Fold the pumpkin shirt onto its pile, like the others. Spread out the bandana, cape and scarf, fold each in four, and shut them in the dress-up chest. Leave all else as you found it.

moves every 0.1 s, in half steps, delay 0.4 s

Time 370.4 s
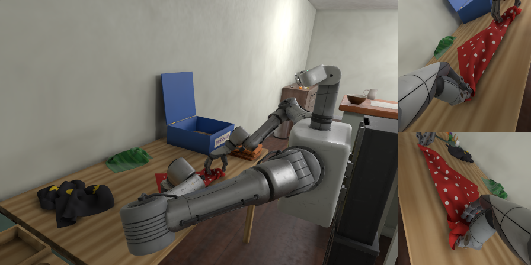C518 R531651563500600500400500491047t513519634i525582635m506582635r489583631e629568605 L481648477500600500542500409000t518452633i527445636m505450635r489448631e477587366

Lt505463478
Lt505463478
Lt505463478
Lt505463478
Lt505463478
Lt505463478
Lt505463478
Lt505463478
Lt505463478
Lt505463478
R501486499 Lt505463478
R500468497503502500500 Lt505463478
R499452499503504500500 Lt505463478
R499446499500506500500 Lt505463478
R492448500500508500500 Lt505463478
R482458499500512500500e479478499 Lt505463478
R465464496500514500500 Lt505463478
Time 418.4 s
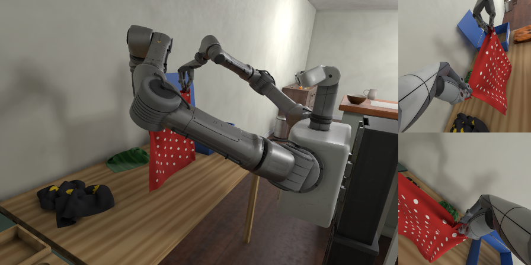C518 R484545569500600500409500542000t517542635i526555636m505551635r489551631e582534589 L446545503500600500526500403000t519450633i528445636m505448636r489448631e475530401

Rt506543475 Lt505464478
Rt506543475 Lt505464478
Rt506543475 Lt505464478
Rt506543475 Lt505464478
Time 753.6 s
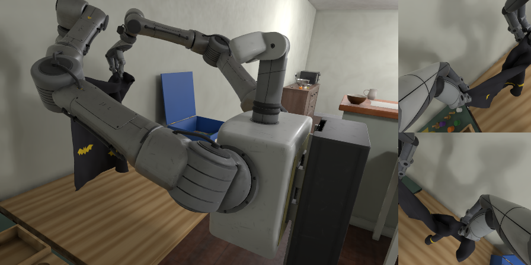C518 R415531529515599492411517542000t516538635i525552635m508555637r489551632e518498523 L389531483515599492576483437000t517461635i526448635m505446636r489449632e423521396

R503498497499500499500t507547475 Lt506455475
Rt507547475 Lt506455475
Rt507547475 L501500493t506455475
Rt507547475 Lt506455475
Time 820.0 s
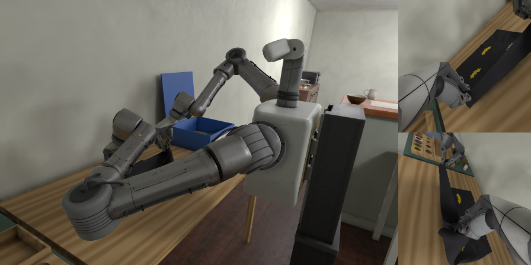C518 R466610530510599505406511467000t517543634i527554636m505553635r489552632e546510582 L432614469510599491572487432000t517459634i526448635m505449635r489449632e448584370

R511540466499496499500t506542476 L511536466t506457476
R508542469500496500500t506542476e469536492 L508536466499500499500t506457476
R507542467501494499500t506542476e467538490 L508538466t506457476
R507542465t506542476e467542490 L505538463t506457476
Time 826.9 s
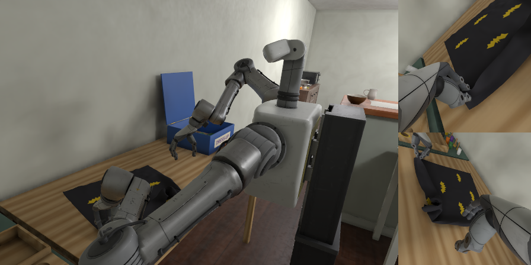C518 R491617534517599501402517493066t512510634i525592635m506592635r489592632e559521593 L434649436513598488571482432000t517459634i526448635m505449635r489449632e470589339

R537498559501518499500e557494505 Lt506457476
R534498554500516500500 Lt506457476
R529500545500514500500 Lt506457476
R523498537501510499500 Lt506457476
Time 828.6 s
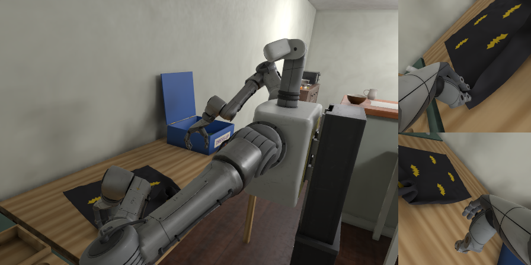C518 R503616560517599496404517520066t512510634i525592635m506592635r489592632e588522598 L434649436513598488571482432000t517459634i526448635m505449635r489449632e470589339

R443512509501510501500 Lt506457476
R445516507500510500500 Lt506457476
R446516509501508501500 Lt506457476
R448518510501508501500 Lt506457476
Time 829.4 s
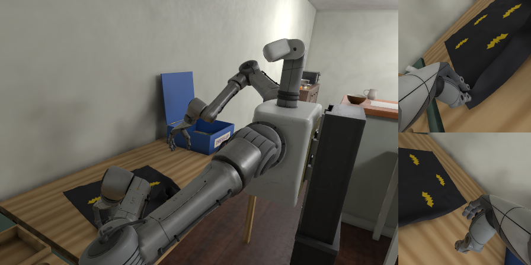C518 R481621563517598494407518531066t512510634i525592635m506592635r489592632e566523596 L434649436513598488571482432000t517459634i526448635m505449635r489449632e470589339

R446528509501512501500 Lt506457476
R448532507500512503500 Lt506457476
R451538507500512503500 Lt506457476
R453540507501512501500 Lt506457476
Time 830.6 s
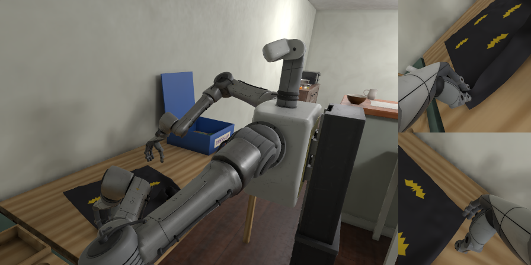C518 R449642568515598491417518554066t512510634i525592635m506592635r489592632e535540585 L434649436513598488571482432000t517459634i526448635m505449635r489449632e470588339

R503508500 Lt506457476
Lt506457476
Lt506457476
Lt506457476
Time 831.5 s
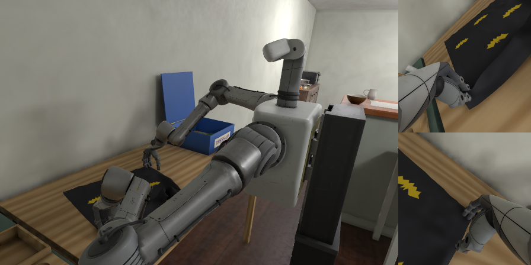C518 R446652568514599490422517560066t512510634i525592635m506591635r489592632e531549584 L434649436513598488571482432000t517459634i526448635m505449635r489449632e470588339

R487500518500494500500i501502500 L521500515500496500500t506457476
R486500520499494501500 L523500517499494501500t506457476
R485500518499494501500m500502500 L523500520t506457476
R483500520500494500500i500502500 L521500518500496500500t506457476
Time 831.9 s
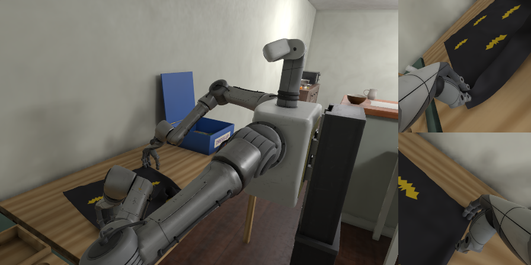C518 R445652570514598490421518558064t512510634i525590635m506590635r489592632e530549583 L436649437513598488572482433000t517459634i526448635m505449635r489449632e470590340

R483500517500496500500m499503500e483502486 L521500518500496500500t506457476
R483500517500496500500i499503501m499502501 L521500518500494500500t506457476
R482500516500494500500 L521500518500494500500t506457476
R482500516500494500500m500502501 L520498520500494500500t506457476
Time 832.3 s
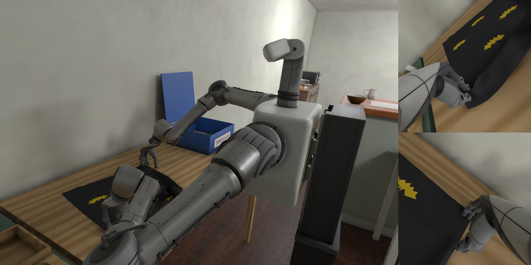C518 R441652573514598490418517555065t512510634i526590635m507591635r489592632e530550582 L440649441513598489575483436000t517459634i526448635m505449635r489449632e470594342

R482502513500494500500 L520498520499494501500t506457476
R480502511500494500500 L520500520500494500500t506457476
R479502513500494500500i500503499 L520500520500494500500t506457476
R479502513500494500500 L518500521500494500500t506457476
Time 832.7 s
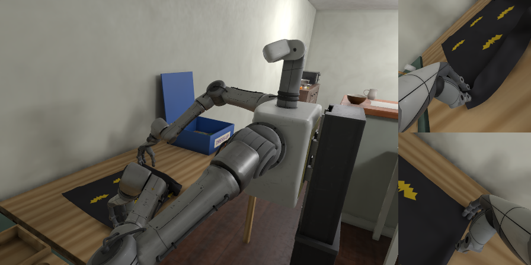C518 R437652577515598491416518551066t512510634i525591636m506592635r489592632e527550580 L444650445514598489577483439000t517459634i526448635m505449635r489449632e469599346

R482502513500494500500 L518500521500494500500t506457476
R482502513500494500500m500502500 L518500518500494500500t506457476
R483502511499494499500e482514479 L517498517t506457476
R486502509i501501500e479514479 L513498515500496500500t506457476
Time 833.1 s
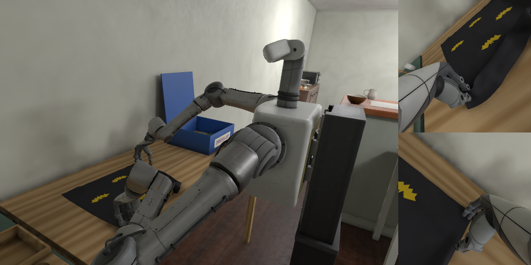C518 R433652580515598491414517548066t512510634i524591636m506592636r489592632e524552578 L448650449514598490580483442000t517459634i526448635m505449635r489449632e469604350

R490502507500498500500 L510500513t506457476
R496502504500498500500 L509500508500498500500t506457476
Lt506457476
R503502500i500501500 Lt506457476
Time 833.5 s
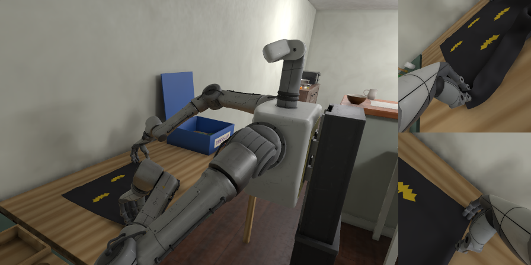C518 R428652582516598492412518544066t512510634i524592635m506591635r489592632e521554575 L451650453514599491582483446000t517459634i526448635m505449635r489449632e468608355

Lt506457476
Ri500501501 Lt506457476
R504496501 Lt506457476
R504482501 Lt506457476
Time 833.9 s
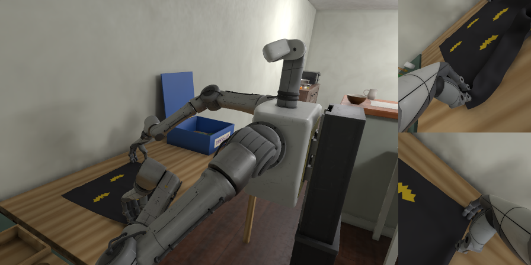C518 R426652584516598492411518542066t512510634i525592635m506591635r489592632e520555574 L453650454515599491583483447000t517459634i526448635m505449635r489449632e468610357

R507464501501500499500i500501500 Lt506457476
R511446500i500499499m500499500 Lt506457476
R514442497501498501500 Lt506457476
R520446497501494501500 Lt506457476
R527454493500490500500m500499500e520460514 Lt506457476
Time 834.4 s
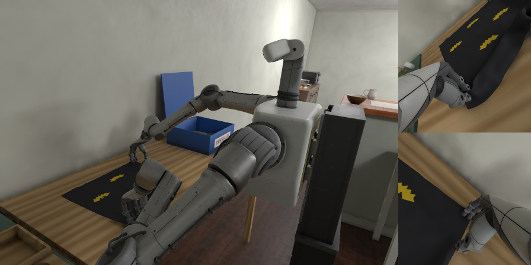C518 R426651584516598492411518542067t512510634i525593636m506593635r489592632e520554574 L453650454515598491583483447000t517459634i526448635m505449635r489449632e468610357

R537460489500486500500 Lt506457476
R548464483499484501500 Lt506457476
R559466477499482501500 Lt506457476
R566470473500482500500 Lt506457476
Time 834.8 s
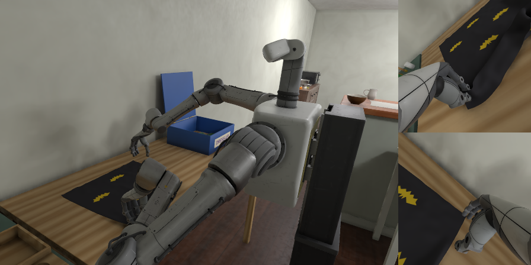C518 R428640584515599494410517541066t512510634i525591635m506592635r489592632e524546578 L453650454515599491583483447000t517459634i526448635m505449635r489449632e468610357

R572474470500482500500e552466527 Lt506457476
R575476467499482501500e555470527 Lt506457476
R578480464497482500500e557474525 Lt506457476
R576484463499482499500 Lt506457476
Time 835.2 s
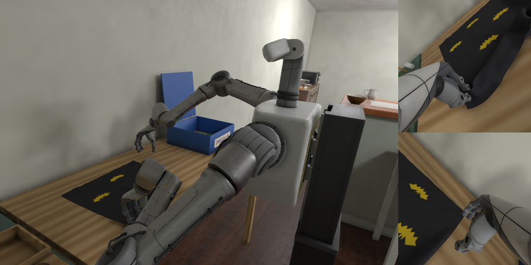C518 R437633581515599496406516531066t512510634i525591635m506592635r489592632e533537583 L453650454515598491583483447000t517459634i526448635m505449635r489449632e468610357

R572490464500482500500 Lt506457476
R565494466499480501500 Lt506457476
R561500464497476500500 Lt506457476
R556500463497474500500 Lt506457476
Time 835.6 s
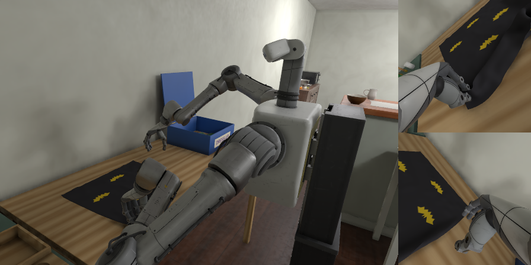C518 R452628574514599498403514518066t512510634i525591635m506592635r489592632e546530590 L453650454515599491583483447000t517459634i526448635m505449635r489449632e468610357

R552502462499474501500 Lt506457476
R549504459497472503500e524498507 Lt506457476
R548506455497472503500e520498506 Lt506457476
R545508452499472501500 Lt506457476
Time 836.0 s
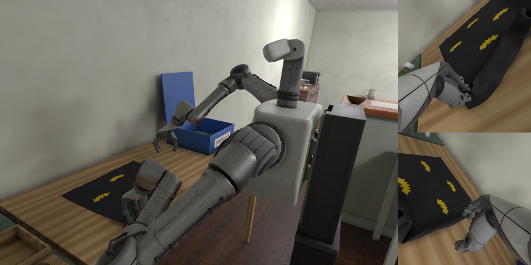C518 R466626567513599500401513503066t512510634i525591635m506592635r489592632e557529594 L453650455515599491583483447000t517459634i526448635m505449635r489449632e468610357

R544510450500472503500 Lt506457476
R541512450499474504500 Lt506457476
R537512455497476503500 Lt506457476
R531512460499478501500 Lt506457476
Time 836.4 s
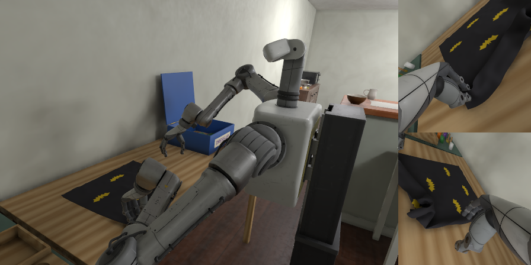C518 R476627558511599502402511484066t512510634i525591635m506592635r489592632e564529597 L453650455515599491583483447000t517459634i526448635m505449635r489449632e468610357

R522512466499482501500 Lt506457476
R515508476499488501500 Lt506457476
R510504487 Lt506457476
Lt506457476
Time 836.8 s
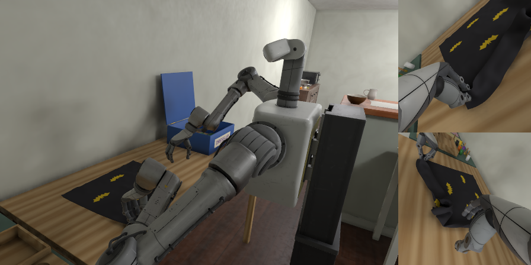C518 R484629549508600503407508465066t512510634i525591635m506592635r489592632e567532598 L453650455515599491583483447000t517459634i526448635m505449635r489449632e468610357

Lt506457476
Lt506457476
Lt506457476
Lt506457476
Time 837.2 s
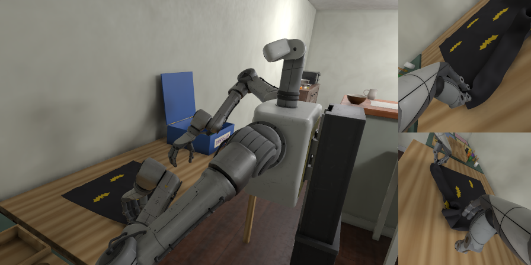C518 R487631544506600504410507457066t512510634i525591635m506592635r489592632e567534599 L453650455515599491583483447000t517459634i526448635m505449635r489449632e468610357

R500498497 Lt506457476
Lt506457476
Lt506457476
Lt506457476
Lt506457476
Rt500502500i500498500m500499500r500499500 Lt506457476
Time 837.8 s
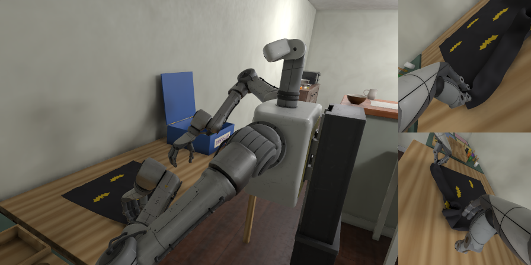C518 R487631543506600503410507457066t512510634i525591635m506592635r489592632e567534599 L453650455515599491583483447000t517459634i526448635m505449635r489449632e468610357

R501500493500496500500t501506500i500494500m500495500r500495500 Lt506457476
R500500486500492500500 Lt506457476
R497500477499486501500t501505500i500495500m500495500r500495500 Lt506457476
R496502473499482501500t501504500i500496500m500495500r500496500 Lt506457476
R496506470499476501500t500507500i499496500m500498500 Lt506457476
R496508467497474503500t500499500i500499500m500499500 Lt506457476
R494510469497474503500t500501500i500499500m500499500 Lt506457476
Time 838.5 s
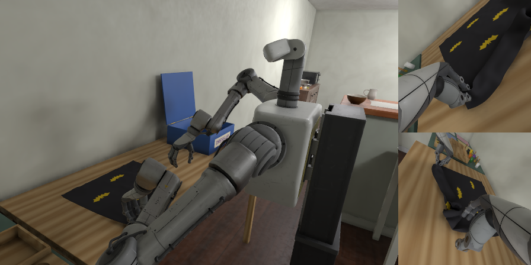C518 R487632542506600504411507454057t513514634i525587635m506588635r489588632e566533598 L453650455515599491583483447000t517459634i526448635m505449635r489449632e468610357

R497514472499476501500t500499500i500501500 Lt506457476
R498516473499476501500 Lt506457476
R497516475497474503500 Lt506457476
R497518477497474503500 Lt506457476
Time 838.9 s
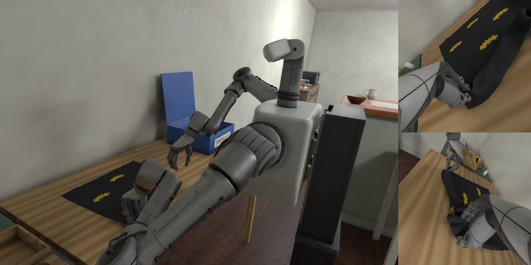C518 R486633536504600503420505440048t514520634i525582635m506584635r489584632e560532596 L453650455515599491583483447000t517459634i526448635m505449635r489449632e468610357

R497520477499474501500 Lt506457476
R496524479499478501500 Lt506457476
R497526480497482503500 Lt506457476
R501532484497484503500 Lt506457476
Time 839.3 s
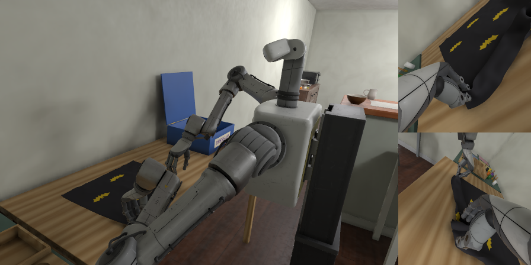C518 R484636530502600502432503427049t513519634i525583635m506583635r489584632e552531593 L453650455515599491583483447000t517459634i526448635m505449635r489449632e468610357

R503534489499486501500 Lt506457476
R501534493499490501500 Lt506457476
R501532496 Lt506457476
R503526500500498500500 Lt506457476
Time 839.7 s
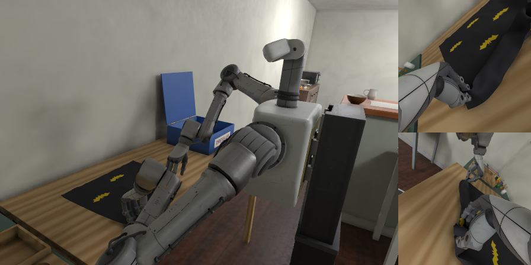C518 R483641526501600501445501416049t513519634i525583635m506583635r489584632e543530588 L453650454515599491583483447000t517459634i526448635m505449635r489449632e468610357

R503518500 Lt506457476
R500508500 Lt506457476
Lt506457476
R503500500 Lt506457476
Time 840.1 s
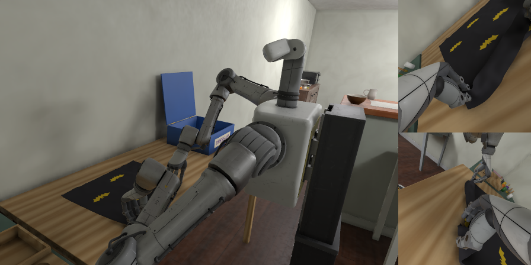C518 R483649524500600500452500412049t513519634i525583635m506583635r489584632e539535587 L453650454515599491583483447000t517459634i526448635m505449635r489449632e468610357

Lt506457476
Lt506457476
Rt500501500i500499500m500498500r500498500 Lt506457476
Rt501504500i500496500m500495500r500494500 Lt506457476
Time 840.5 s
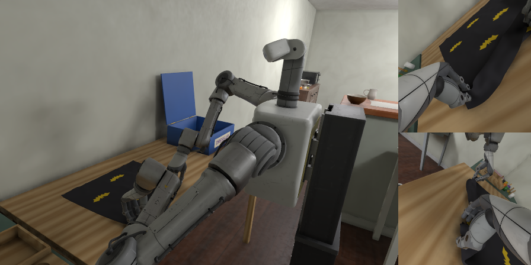C518 R483651524500600500452500412049t513519634i525583635m506583635r489584632e538538587 L453650454515599491583483447000t517459634i526448635m505449635r489449632e468610357

Rm500495500 Lt506457476
Rt501504500i500496500m500495500r500494500 Lt506457476
Rt500503500i500496500m500495500r500494500 Lt506457476
Rt500503500i500496500m500495500r500494500 Lt506457476
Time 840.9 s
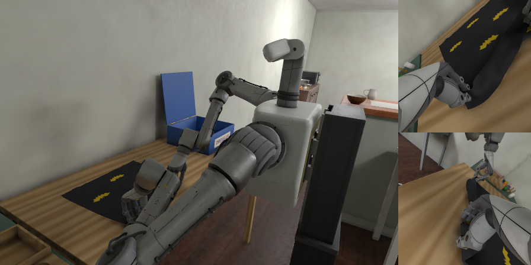C518 R483652524500600500452500412047t513519634i525583635m506582635r489583632e538538587 L453650454515599491583483447000t517459634i526448635m505449635r489449632e468610357

Rt500503501i500496501m500495500r500494500 Lt506457476
Rt501503501i500496501m500495500r500494500 Lt506457476
Rt501504500i500495500m500495500r500494500 Lt506457476
Rt501506500i500493500m500495500r500494499 Lt506457476
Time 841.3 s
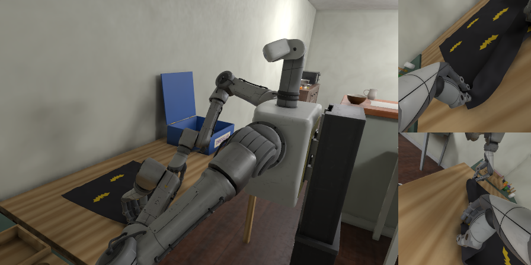C518 R483652524500600500452500412037t514524634i525577635m506575635r489575632e538538587 L453650454515599491583483447000t517459634i526448635m505449635r489449632e468610357

Rt501506500i500493500m500495500r500494499 Lt506457476
Rt501505500i500494500m500495500r500494500 Lt506457476
Rt501505500i500493500m500494500 Lt506457476
Rt501505500i500493500m500494500r500495500 Lt506457476
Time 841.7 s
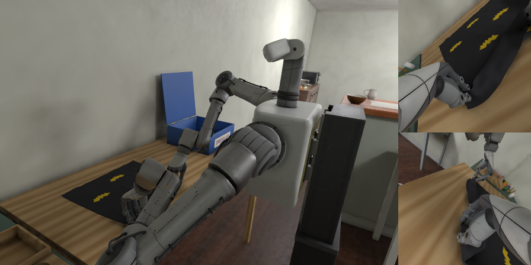C518 R483652524500600500452500412026t515528634i525572636m506569636r489567632e538538587 L453650454515599491583483447000t517459634i526448635m505449635r489449632e468610357

Rt501505500i500493500m500494500r500494500 Lt506457476
Rt501505500i500493499m500494500r500494500 Lt506457476
Rt501505500i500493499m500494500r500494500 Lt506457476
Rt501505500i500494499m500494500 Lt506457476
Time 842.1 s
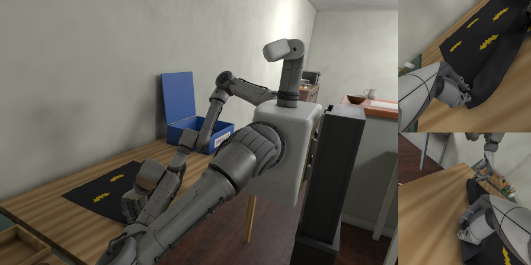C518 R483652524500600500452500412012t516534634i525563636m506562636r489561632e538538587 L453650454515599491583483447000t517459634i526448635m505449635r489449632e468610357

Rt501506500i500495499m500495499 Lt506457476
Rt501505499i500497499m500497498 Lt506457476
Rt502521493i497489496m500492496r500499500 Lt506457476
Rt505536483i494481491m499487493 Lt506457476
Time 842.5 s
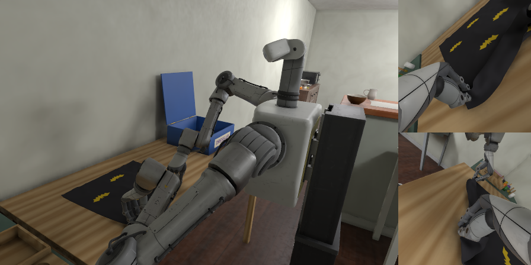C518 R483652524500600500452500412001t517539635i525555636m506556636r489553632e538538587 L453650454515599491583483447000t517459634i526448635m505449635r489449632e468610357

Rt507547474i492475487m498483491 Lt506457476
Rt507547474 Lt506457476
Rt507546474i492477487 Lt506457476
Rt507546474 Lt506457476
Rt507546475 Lt506457476
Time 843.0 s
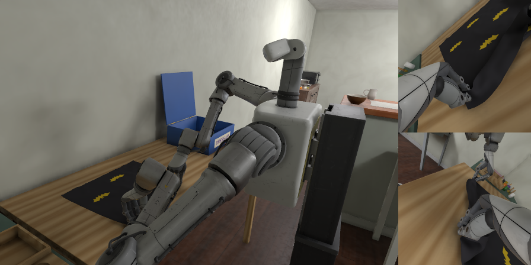C518 R483652524500600500452500412000t517540635i526552635m508556637r489552632e538538587 L453650454515599491583483447000t517459634i526448635m505449635r489449632e468610357

Rt506545475 Lt506457476
Rt506544475 Lt506457476
Rt506544475 Lt506457476
Rt506544475 Lt506457476
Rt506544475 Lt506457476
Rt506544475 Lt506457476
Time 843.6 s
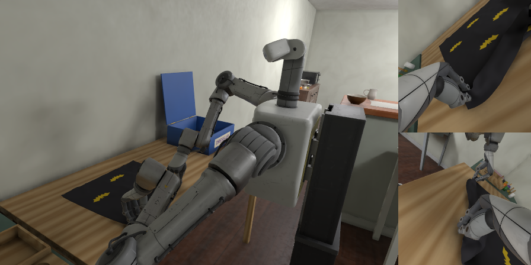C518 R483652524500600500452500412000t517542635i526552635m508556637r489552632e538538587 L453650454515599491583483447000t517459634i526448635m505449635r489449632e468610357

Rt506544475 Lt506457476
Rt506544475 Lt506457476
Rt506544475 Lt506457476
Rt506544475 Lt506457476
Rt506544475 Lt506457476
Rt506544475 Lt506457476
Rt506544475 Lt506457476
Rt506544475 Lt506457476
Rt506544475 Lt506457476
Rt506544475 Lt506457476
Rt506544475 Lt506457476
Rt506544475 Lt506457476
Rt506544475 Lt506457476
Rt506544475 Lt506457476
Rt506544475 Lt506457476
R503494500t506544475 Lt506457476
R506488500t506544475 Lt506457476
R508482500t506544475 Lt506457476
R510478501t506544475 Lt506457476
R511476503t506544475 Lt506457476
R516478504500502500500t506544475 Lt506457476
R517484506t506544475 Lt506457476
R517490506t506544475 Lt506457476
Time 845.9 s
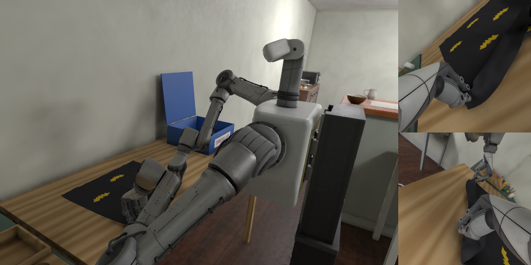C518 R484650525500600500452500412000t517542635i526552635m508556637r489552632e539536588 L453650454515599491583483447000t517459634i526448635m505449635r489449632e468610357

R520492506500502500500t506544475 Lt506457476
R524494507t506544475 Lt506457476
R527494510499502499500t506544475 Lt506457476
R528494508t506544475 Lt506457476
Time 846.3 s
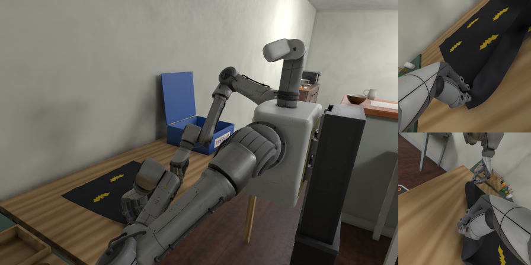C518 R486645525500600500451500413000t517542635i526552635m508556637r489552632e543532589 L453650454515599491583483447000t517459634i526448635m505449635r489449632e468610357

R528494508500502500500t506544475 Lt506457476
R528496508t506544475 Lt506457476
R527498510500502500500t506544475 Lt506457476
R527500510500502500500t506544475 Lt506457476
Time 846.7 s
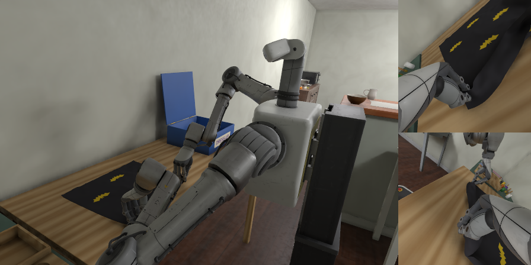C518 R491644527500600500450500413000t517542635i526552635m508556637r489552632e547532591 L453650454515599491583483447000t517459634i526448635m505449635r489449632e468610357

R527500510500502500500t506544475 Lt506457476
R528500508500502500500t506544475 Lt506457476
R525500508500504500500t506544475 Lt506457476
R525502508t506544475 Lt506457476
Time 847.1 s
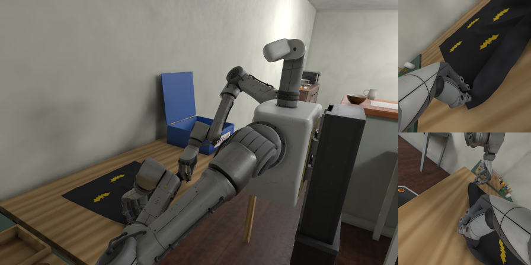C518 R496644529500600500449500414000t517542635i526552635m508556637r489552632e553532594 L453650454515599491583483447000t517459634i526448635m505449635r489449632e468610357

R525504508t506544475 Lt506457476
R524506510500502500500t506544475 Lt506457476
R523506508t506544475 Lt506457476
R521506507500502500500t506544475 Lt506457476
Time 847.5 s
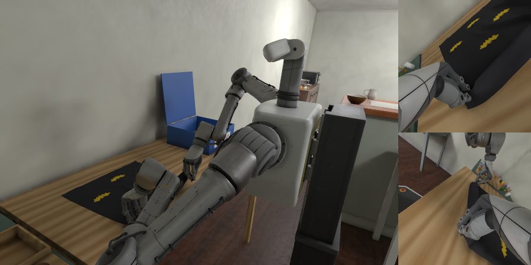C518 R501644531500600500447500415000t517542635i526552635m508556637r489552632e560534597 L453650454515599491583483447000t517459634i526448635m505449635r489449632e468610357

R517504506t506544475 Lt506457476
R513504504500502500500t506544475 Lt506457476
R508502503t506544475 Lt506457476
Rt506544475 Lt506457476
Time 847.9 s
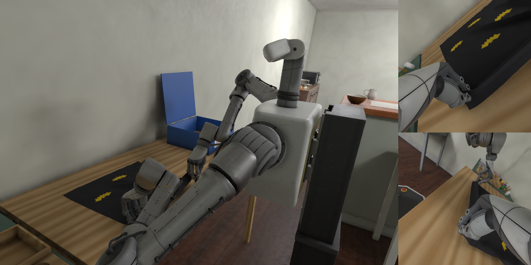C518 R506645534500600500446500416000t517542635i526552635m508556637r489553632e565535599 L453650455515599491583483447000t517459634i526448635m505449635r489449632e468610357

Rt506544475r500491495 Lt506457476
Rt506544475 Lt506457476
Rt506544475 Lt506457476
Rt506544475 Lt506457476
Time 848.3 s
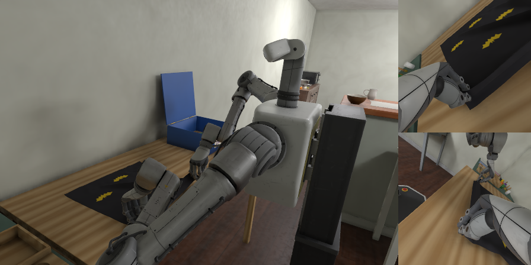C518 R508646535500600500445500416000t517542635i526552635m508556637r489554633e568537600 L453650455515599491583483447000t517459634i526448635m505449635r489449632e468610357

Rt506544475r501494497 Lt506457476
Rt506544475 Lt506457476
R503502500t506544475 L501502499501500504500t506457476
R501504499t506544475 L501506499503500508500t506457476
R501506499t506544475 L503508497506500511500t506457476
R500506500500502500500t506544475 L501510496509500511500t506457476
R500508500t506544475 L501512496509500511500t506457476
R500508497t506544475 L501512496507500513500t506457476
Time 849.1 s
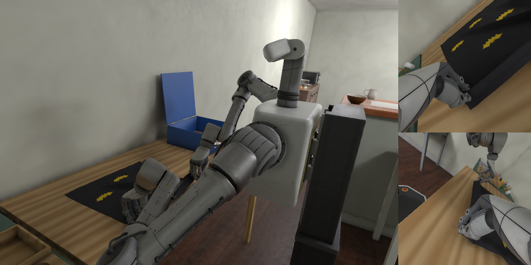C518 R509646535500600500446500416000t517542635i526552635m508556637r489552631e568537600 L453650455514599491583484447000t517459634i526448635m505449635r489449632e468610357

R500506497t506544475 L503510497506500511500t506457476
R500504500t506544475 L503508497506500508500t506457476
Rt506544475 Lt506457476
Rt506544475 Lt506457476
